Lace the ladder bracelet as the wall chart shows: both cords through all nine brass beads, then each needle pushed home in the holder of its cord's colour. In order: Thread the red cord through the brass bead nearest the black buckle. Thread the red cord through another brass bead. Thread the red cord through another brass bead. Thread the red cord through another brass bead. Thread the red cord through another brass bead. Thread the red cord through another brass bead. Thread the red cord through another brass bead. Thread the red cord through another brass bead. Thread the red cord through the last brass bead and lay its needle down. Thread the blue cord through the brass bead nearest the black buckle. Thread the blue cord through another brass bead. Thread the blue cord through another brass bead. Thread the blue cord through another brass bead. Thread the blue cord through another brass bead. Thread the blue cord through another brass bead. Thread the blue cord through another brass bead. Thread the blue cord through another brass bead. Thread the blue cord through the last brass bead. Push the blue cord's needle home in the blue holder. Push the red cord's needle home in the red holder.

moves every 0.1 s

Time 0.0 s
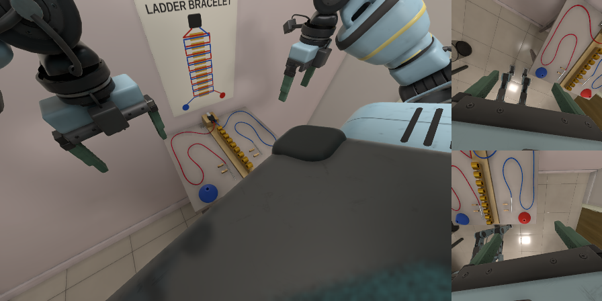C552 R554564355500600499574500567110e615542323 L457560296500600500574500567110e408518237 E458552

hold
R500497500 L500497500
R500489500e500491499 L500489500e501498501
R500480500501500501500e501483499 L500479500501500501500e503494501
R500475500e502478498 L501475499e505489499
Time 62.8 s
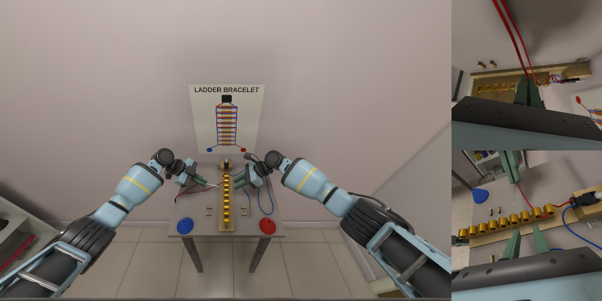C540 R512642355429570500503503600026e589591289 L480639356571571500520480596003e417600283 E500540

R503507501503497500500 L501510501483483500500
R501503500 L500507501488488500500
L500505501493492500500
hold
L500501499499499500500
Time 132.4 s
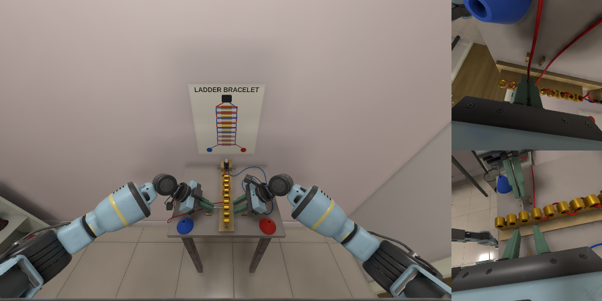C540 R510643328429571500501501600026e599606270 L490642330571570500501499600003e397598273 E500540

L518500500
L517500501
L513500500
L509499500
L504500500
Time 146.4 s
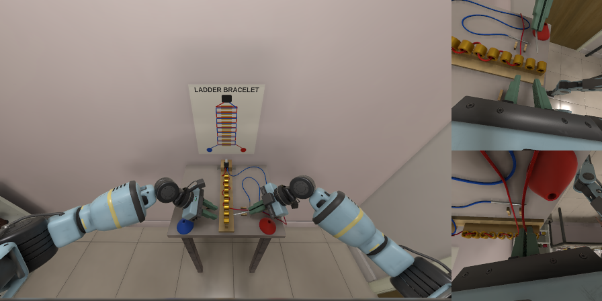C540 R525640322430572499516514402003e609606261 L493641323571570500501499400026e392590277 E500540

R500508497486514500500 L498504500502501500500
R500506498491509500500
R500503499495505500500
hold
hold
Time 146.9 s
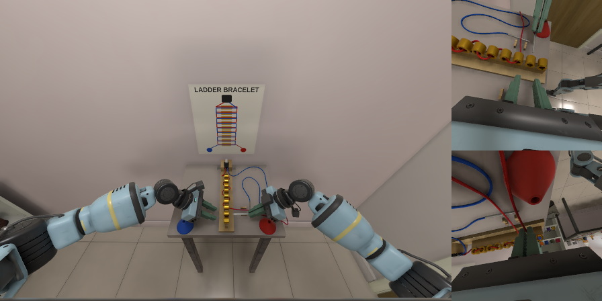C540 R525643321430571499500498400003e608607259 L492643323571570500500500400026e392590276 E500540

hold
Le501505497
Le504514492
L500500499500501500500e506519488
Le508521487
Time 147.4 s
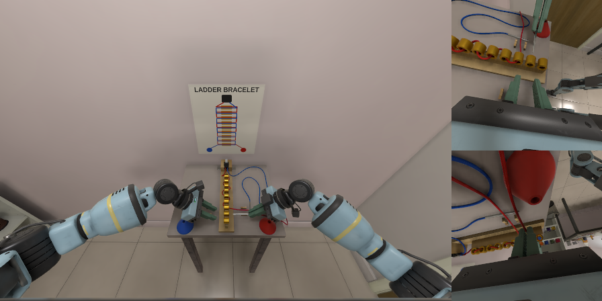C540 R525643321430571499500498400003e608607259 L492642323571570500500500400026e394595273 E500540

Le510521487
Le511520487
Le512520488
L501500500e514520487
Le516520487
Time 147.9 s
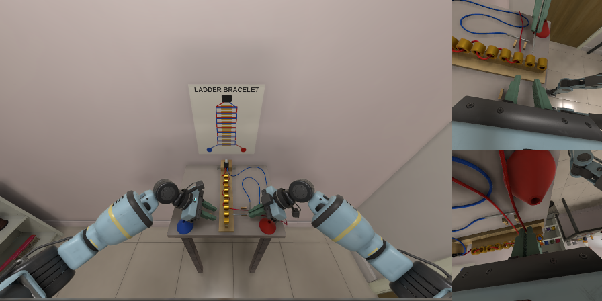C540 R525643321430571499500498400003e608607259 L492643323571570500499500400026e400606266 E500540

L500499501e513514490
hold
hold
hold
L501500500
R498500500
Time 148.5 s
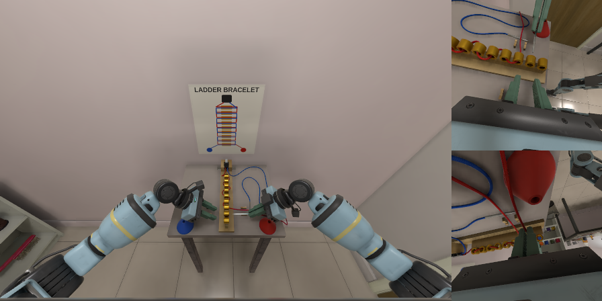C540 R525643321430571499500499400003e608607259 L492642323571570500500500400026e403610264 E500540

R496500501 L502500500
R492500501 L504500500
R489499501 L506500500
R485499500 L506500500
R483500500 L504500500
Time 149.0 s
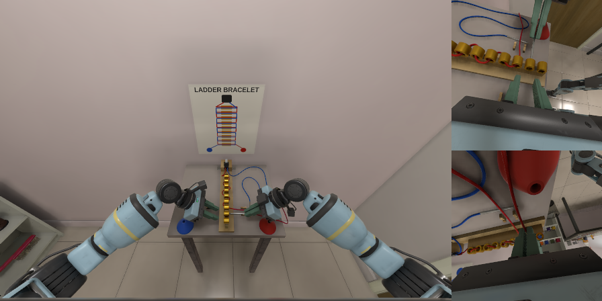C540 R520643321430571499501499400003e605608261 L494642323571570500500500400026e405610265 E500540

R482500500 L502500500
R482500500 L501500500
R483500500 L501500500
R484500500
R488500501
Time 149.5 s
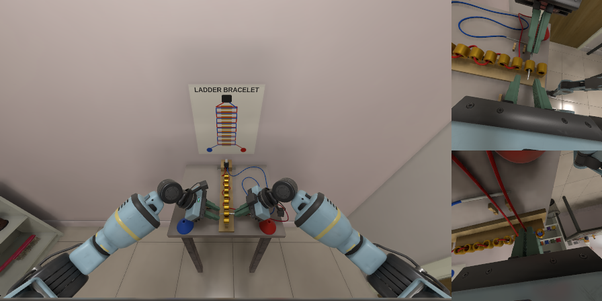C540 R511643321430571499500499400003e599610264 L495643323571570500500500400026e405610265 E500540

R492500500
R496500500
hold
hold
hold
L500500500500500500474
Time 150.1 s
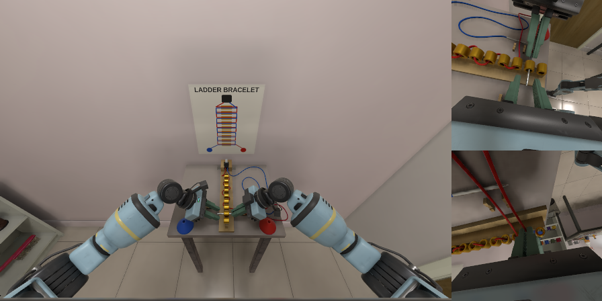C540 R508643322430571499500499400003e597610265 L495643323571570500500500400026e405610265 E500540

hold
hold
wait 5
R500500500500500500522
hold
hold
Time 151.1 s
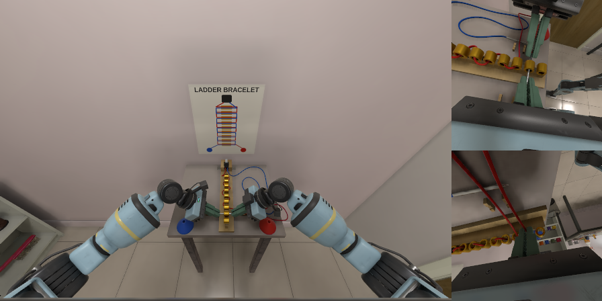C540 R508643322430571499500499400003e598610265 L495643323571570500499500400003e405610265 E500540

hold
hold
hold
hold
hold
R501499500 L497500500
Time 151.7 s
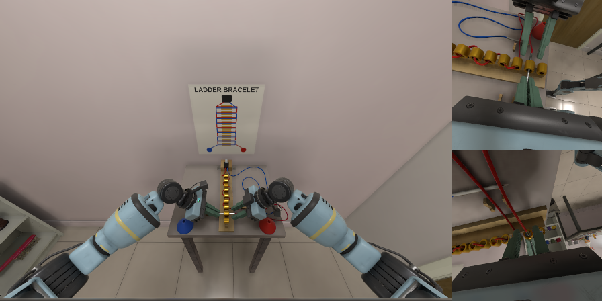C540 R508643322430571499500499400025e598610265 L495643323571570500500500400003e405610265 E500540

R502496500 L493500500
R505492500501499500500e507495502 L485500500
R507488499 L476500500
R511485496502498500500 L466499501500499501500
R514482493503497500500 L457497503500498502500
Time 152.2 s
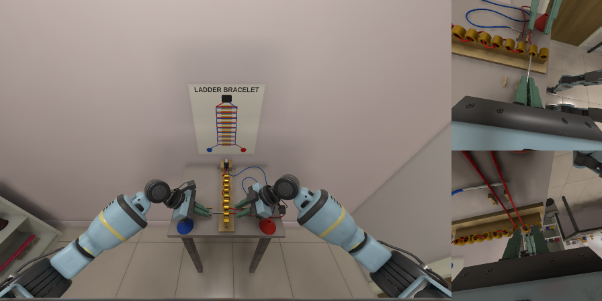C540 R512637320430571499503501400025e601608265 L482642323570571501501501400003e398609262 E500540

R517483491505495500500 L450494506501498504500
R518485489506494501500 L446492509501497506500
R516488489506494501500 L442490510501496507500
R512491491505495500500 L441489511501495508500
R507494494503497500500 L441489511501495508500
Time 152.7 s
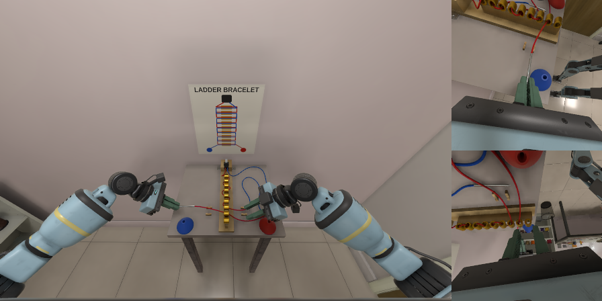C540 R520630315430571500512511401025e610605261 L452637329561579507508503400003e383599257 E500540

L440489512502495508500
R501500500 L440488511502495508500
R500500500 L440488511502495509500
L440489511501495509500
R500500500 L440489511501495508500
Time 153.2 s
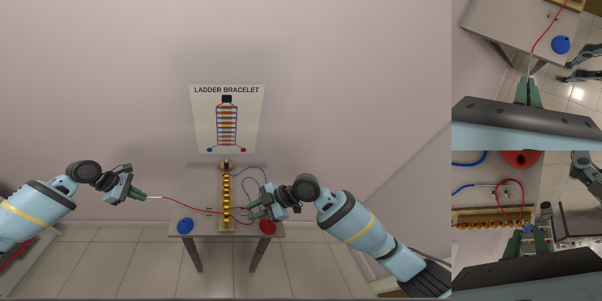C540 R521630315429571500512512401025e612604260 L419631335547587515516508402003e372587252 E500540

L440488512502495508500
L440487512502495509500
L439488511502495509500
L440488511501495508500
L442489511501496508500
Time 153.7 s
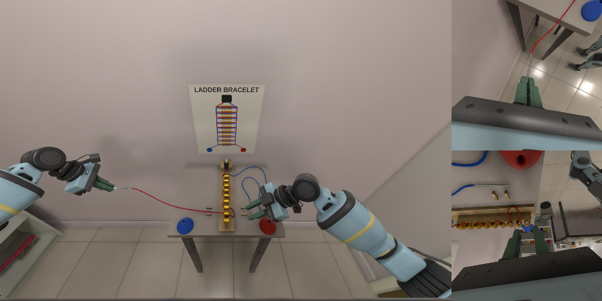C540 R521630315429571499512512401025e611604260 L386624341532592521523514404003e367578252 E500540

L446490510501496507500
L454492508501497505500
L463493507501498504500
L475496505
L485498503
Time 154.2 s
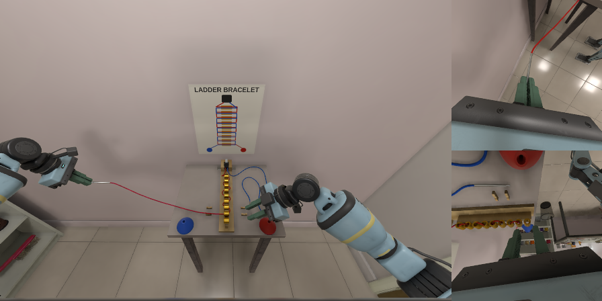C540 R521630315429571499512512401025e611604260 L366621345525594524526517405003e367574256 E500540

L493500502
hold
hold
hold
L501500500500499500500
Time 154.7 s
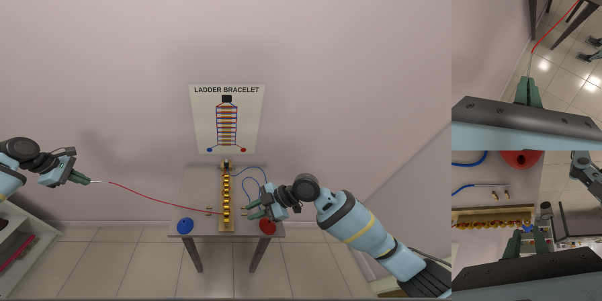C540 R521630315429571499512512401025e611604260 L365621345525594524526517405003e368574257 E500540

L506500498499497499500
L514500495497495498500
L527500490494492497500
L539501485491488495500
L550501481489484494500e496501490
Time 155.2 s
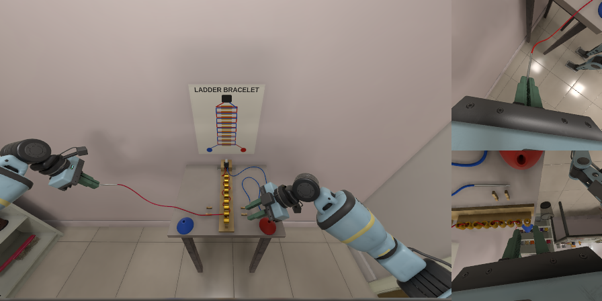C540 R521630315429571499512511401025e611604260 L378621340527595518541506409003e367575253 E500540

L557501478488482493500
L560501477487481492500
L561501478486481492500
R499500500500499500500 L561501479486481492500
R498500501501498500500 L561501478486480492500
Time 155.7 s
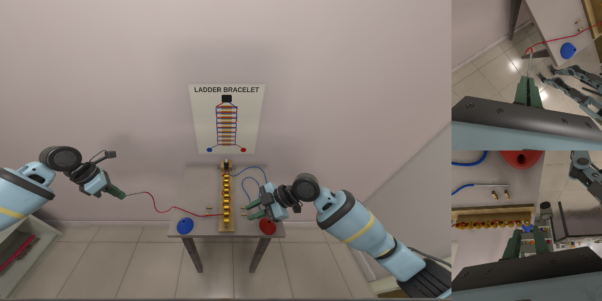C540 R521630315429571499513512402025e611604260 L411621328535594506569478431003e367579252 E500540

R493498502503497500500 L561500479487480492500
R486497503506495500500 L562500482487481491500
R479496504509492500500 L563502485487482489500
R474495506511489500500 L564502489487482487500
R470495506512488500500 L564502492487482485500
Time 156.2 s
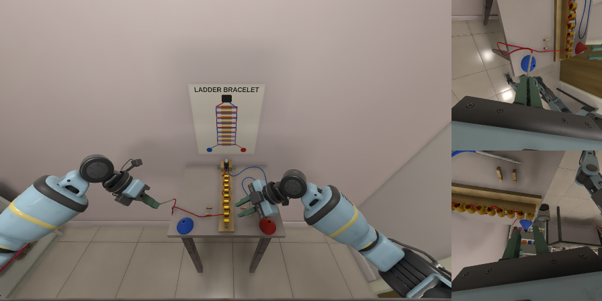C540 R510628317430571499527526407025e605605265 L445622319552585498580450467003e375589256 E500540

R468494507512488500500 L563502494488482485500
R468494507513487500500 L560503495489484486500
R469494506513487500500 L556503497491486487500
R470497505512489500500 L548505498493489490500
R473500505510491500500 L538506500496493494500
